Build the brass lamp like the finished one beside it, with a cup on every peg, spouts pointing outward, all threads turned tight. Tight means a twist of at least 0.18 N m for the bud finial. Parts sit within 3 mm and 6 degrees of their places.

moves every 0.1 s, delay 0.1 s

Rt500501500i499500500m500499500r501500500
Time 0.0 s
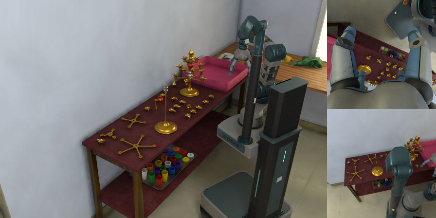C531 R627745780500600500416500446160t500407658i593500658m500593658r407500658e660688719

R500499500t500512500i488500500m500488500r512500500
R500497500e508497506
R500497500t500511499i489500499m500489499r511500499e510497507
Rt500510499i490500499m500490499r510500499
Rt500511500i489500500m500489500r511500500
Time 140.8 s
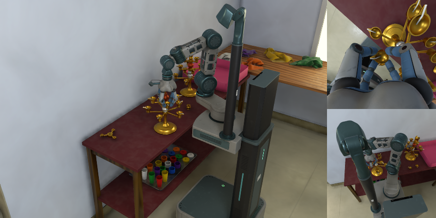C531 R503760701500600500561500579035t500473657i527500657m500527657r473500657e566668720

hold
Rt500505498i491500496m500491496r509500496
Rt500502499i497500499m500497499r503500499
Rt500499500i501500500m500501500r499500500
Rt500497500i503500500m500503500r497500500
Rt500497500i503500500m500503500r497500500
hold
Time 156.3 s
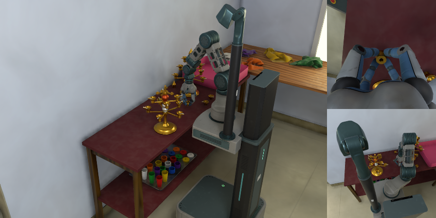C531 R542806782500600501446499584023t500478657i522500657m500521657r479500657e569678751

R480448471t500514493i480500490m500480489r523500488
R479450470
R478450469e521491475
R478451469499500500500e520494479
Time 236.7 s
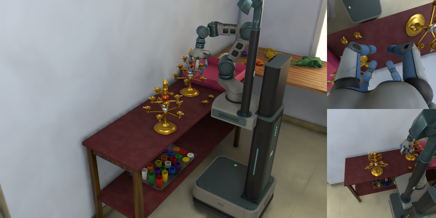C531 R554745780487599491402489517046t500467657i533500657m500533657r468500657e632674773

R527547517497524498500e514489518
R524546516498519499500e503482523
R522548515499513499500e491483517
R520552515500506500500
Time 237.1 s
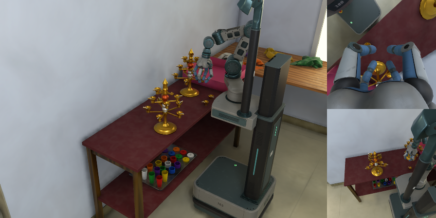C531 R566766787487599491415494552046t500467657i533500657m500533657r468500657e637671777

R519556517500502500500
R518558517e464505518
R514556515
R510552514
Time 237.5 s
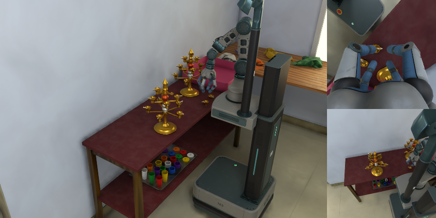C531 R574789794488599491419495558046t500467657i533500657m500533657r468500657e625669784

R505537511
R501517505
hold
hold
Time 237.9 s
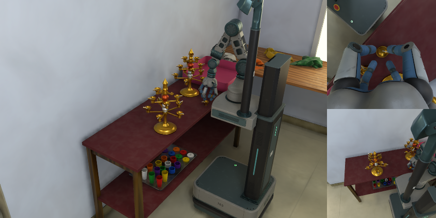C531 R577805798487599491418495557046t500467657i533500657m500533657r468500657e611674792

hold
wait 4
R499500500
hold
hold
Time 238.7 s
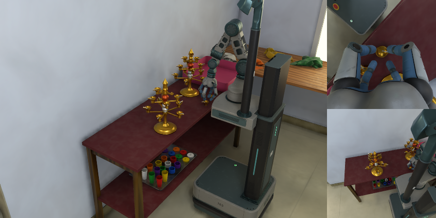C531 R577805798487599492418494557046t500467657i533500657m500533657r468500657e611674792

R500501500
R498509499499501500500e495507504
R497517498499502500500e488513507
R498518498e486513506
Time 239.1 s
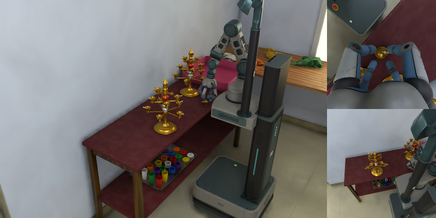C531 R576807798487599491419495558046t500467657i533500657m500533657r468500657e610675793

R498514498t500505500i495500500m500496500r505500500
R498509499
Rt500505500r505500500
R500501500t500505500i495500500m500496500r505500500
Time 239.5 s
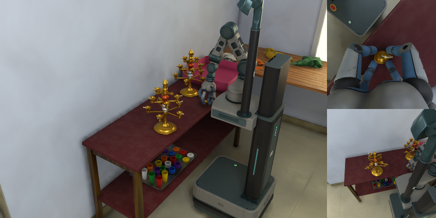C531 R576813797487599491419495559039t500471657i530500657m500530657r471500658e605679795

Rt500499500i501500500m500499500r500500499
Rt500503499i495500498m500496499r505500498
Rt500506497i490500496m500490496r510500496
Rt500509496i486500494m500487494r514500494
Ri487500495
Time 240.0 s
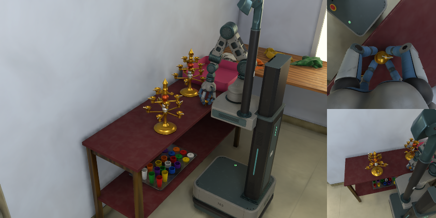C531 R576813797487599491419495559038t500472657i529500657m500529657r472500657e605680795

R500493500m500488495r513500495
R500482500500501500500
R491473494500506500500e525488481
R474470483500514498500e516488476
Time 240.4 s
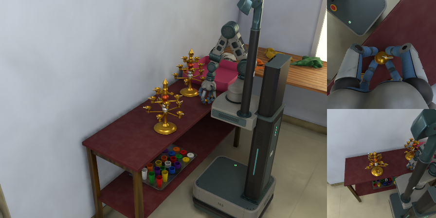C531 R576811797487599491419495559035t500474657i528500657m500528657r473500657e608677794

R461468475500520497500e504491477
R455468473500525497500e497492482
R457466472500528498500
R459465472500530498500
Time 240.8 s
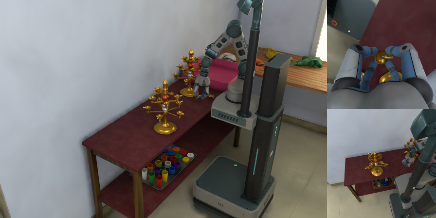C531 R561796789488599495438497578035t500474657i528500657m500528657r473500657e611673784

R459465472501531498500
R460465473501532498500
R462465473501533499500
R463465473501534500500
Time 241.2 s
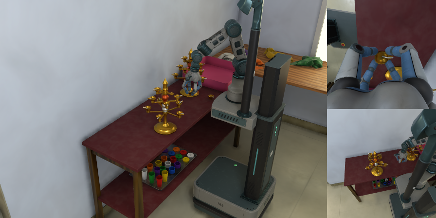C531 R544781777490600501478497598035t500474657i528500657m500528657r473500657e607672780

R464464472501534500500
R464463472501533501500
R464463471502532501500
R465462470502531501500
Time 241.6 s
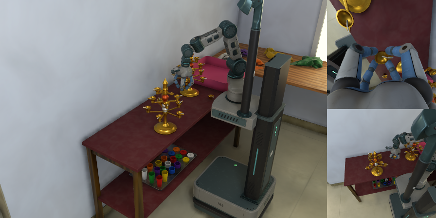C531 R528765766492599507527496596035t500474657i528500657m500528657r473500657e598672777

R465462469502529502500
R466461468502528503500
R469465467502523502500
R474471467502516501500
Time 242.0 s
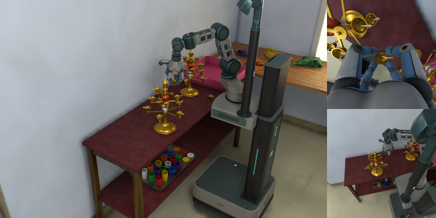C531 R514748753494599512566495575035t500474657i528500657m500528657r473500657e583674769

R477477468502511501500
R482484466502507501500
R487493464
R493499474
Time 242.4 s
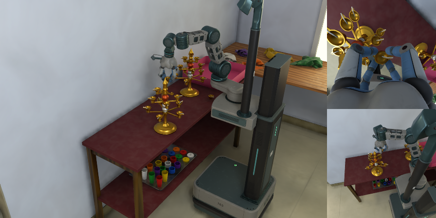C531 R503738739495599514579495562035t500474657i528500657m500528657r473500657e567674755

R497501490
hold
hold
R500500500
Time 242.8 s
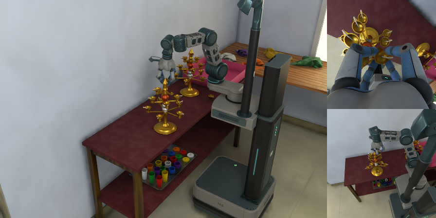C531 R501737732495599515579495561035t500474657i528500657m500528657r473500657e563674748

hold
hold
hold
R500506500t500506498i487501495r512501495
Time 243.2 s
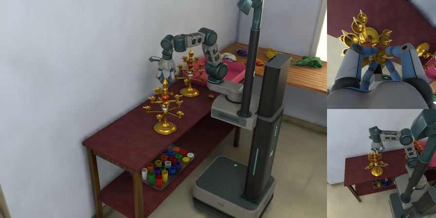C531 R501737732495599515579494561035t500474657i528500657m500528657r473500657e563674748

R500512500i487501495r512501495
R500512501i487501495r512501495
R500508501500500500500i488501495r512501495
R500507500i488501495r512501495
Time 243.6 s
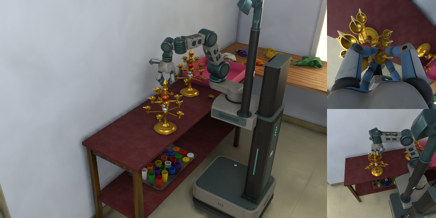C531 R501741732495599515579494561036t500474657i528500657m500528657r473500657e564676750

R500506500i488501495r512501495
R500504501i488501495r512501495
Ri488501495r512501495
Ri488501495r512501495
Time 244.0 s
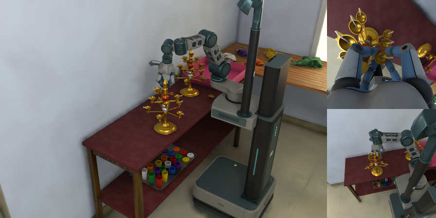C531 R501744732495599515579494561036t500474657i528500657m500528657r473500657e564678751

Ri488501495r512502495
Rt500505498i491501496m500491496r509501496
Rt500502499i497500499m500497499r503500499
Rt500499500i501500500m500501500r499500500
Rt500497500i503500500m500503500r497500500
Rt500497500i503500500m500503500r497500500
hold
Rt500498500m500501500r498500500
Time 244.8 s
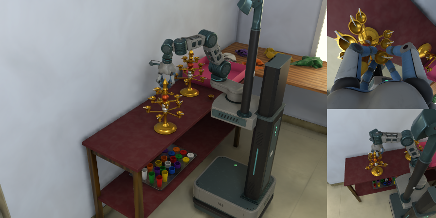C531 R501744732495599515579494561041t500471657i530500657m500531657r470500657e564678751

Rt500498500i501500500r498500500
hold
R500499500t500498500
R500497500i501500500m500501500
R500485498
R501474499500500501500
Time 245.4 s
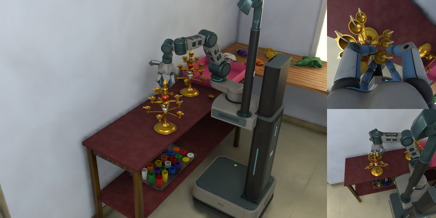C531 R501743732495599515579494561045t500468657i532500657m500532657r468500657e564677751

R505476516500500501500
R510485540500500501500
R518496556500499500500
R526507558501497498500
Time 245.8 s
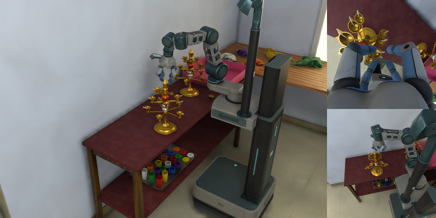C531 R503735736494599515579495562046t500467657i533500657m500533657r468500657e567672753

R533516554502496498500
R538522550501494499500
R542526545501492500500
R544529540500492500500
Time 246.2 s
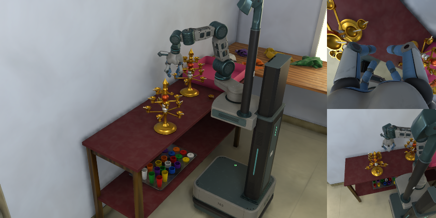C531 R517740763495598517575493566046t500467657i533500657m500533657r468500657e585670771

R543532537500492500500
R544534536501491500500
R545535534501490500500
R545537532501490500500
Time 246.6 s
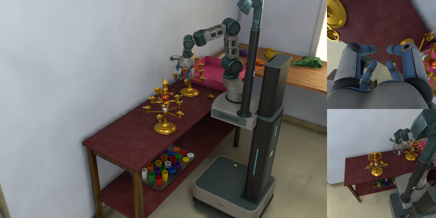C531 R535754779492598518565492575046t500467657i533500657m500533657r468500657e607668780

R545538531501490499500
R545539530502490499500
R545539529502491499500e524501494
R545540528502491500500e519502489
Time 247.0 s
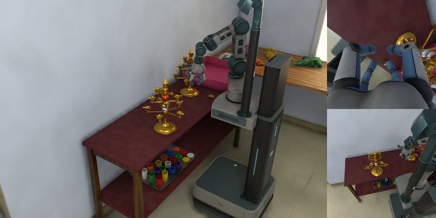C531 R555771792490598518553489584047t500467657i533500657m500533657r468500657e621668783

R545540527501491500500e513505489
R544541527501491500500e507507492
R543542529502492500500e501511497
R541540530502493500500e497515504
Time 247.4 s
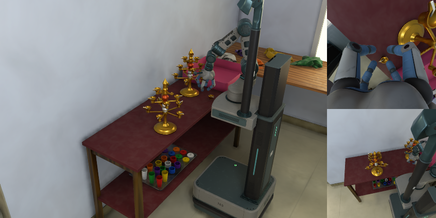C531 R571786802489597519543487589047t500467657i533500657m500533657r468500657e627670778

R534535529501495500500e496515512
R525528527501496500500e496514516
R514516517
hold
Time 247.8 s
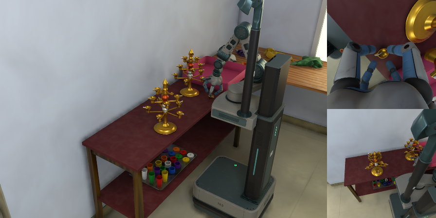C531 R588803815487597520533485593047t500467657i533500657m500533657r468500657e625676783

hold
hold
hold
R498506502501498499500
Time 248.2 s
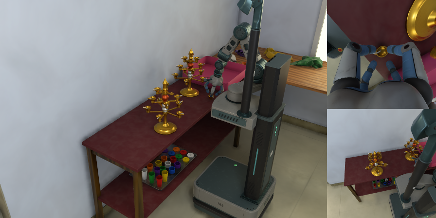C531 R590805816487597520533485593047t500467657i533500657m500533657r468500657e625677784

R497512504501496499500
R497514504
R498512503500499500500
R498512502
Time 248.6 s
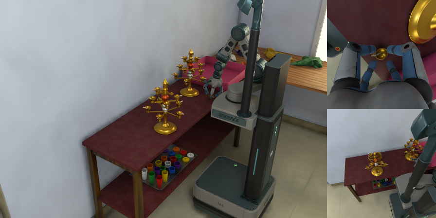C531 R589809817487597520529484594047t500467657i533500657m500533657r468500657e621679786

R498512502
R499508496497500498500
R501502490494500496500
R501499487491500494500
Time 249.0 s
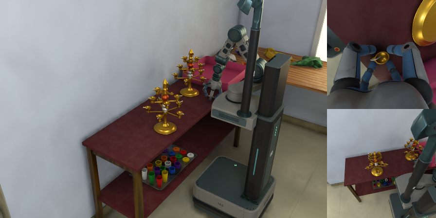C531 R588813818487597520529484594047t500467657i533500657m500533657r468500657e617682789

R501498487490500493500
R501499488490499493500
R501499489491500494500
R500499493494500496500
